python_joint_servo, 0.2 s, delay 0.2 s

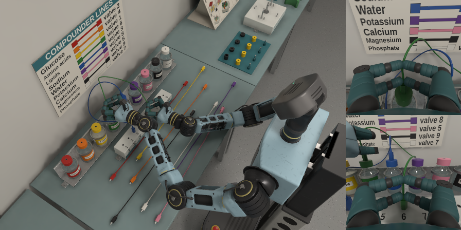R joints 29 0 -48 84 -57 -51 164, 647 6 108, 100 0 -1, 0 -100 -2, 0, tips 19 -5 109, 19 7 109, -19 8 108, -19 -8 108. L joints 48 15 -41 76 -24 -40 148, 763 135 186, 100 0 -5, 0 -100 -3, 0, tips 19 5 109, 19 -7 109, -19 -8 109, -19 8 108. Torso joints 661. Base. Camera 109 665 1281, 29 -48 -83, -85 -53 1
right.servo_j([0.504, 0.008, -0.841, 1.468, -0.988, -0.888, 2.860])
right.gripper.move(0.000)
right.move_thumb(0.019, -0.005, 0.109)
right.move_index(0.019, 0.007, 0.109)
right.move_middle(-0.019, 0.008, 0.108)
right.move_ring(-0.019, -0.008, 0.108)
left.servo_j([0.840, 0.262, -0.712, 1.325, -0.426, -0.692, 2.588])
left.gripper.move(0.000)
left.move_thumb(0.019, 0.005, 0.109)
left.move_index(0.019, -0.007, 0.109)
left.move_middle(-0.019, -0.008, 0.109)
left.move_ring(-0.019, 0.008, 0.108)
torso.move(0.661)
base.move(0.000, 0.000, 0.000)

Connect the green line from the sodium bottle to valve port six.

right.servo_j([0.472, 0.021, -0.848, 1.527, -0.990, -0.910, 2.838])
right.gripper.move(0.013)
right.move_thumb(0.019, -0.014, 0.110)
right.move_index(0.019, 0.015, 0.110)
right.move_middle(-0.019, 0.014, 0.109)
right.move_ring(-0.019, -0.014, 0.109)
left.servo_j([0.807, 0.285, -0.709, 1.403, -0.418, -0.729, 2.573])
left.gripper.move(0.014)
left.move_thumb(0.019, 0.016, 0.109)
left.move_index(0.019, -0.016, 0.110)
left.move_middle(-0.019, -0.014, 0.109)
left.move_ring(-0.019, 0.015, 0.110)
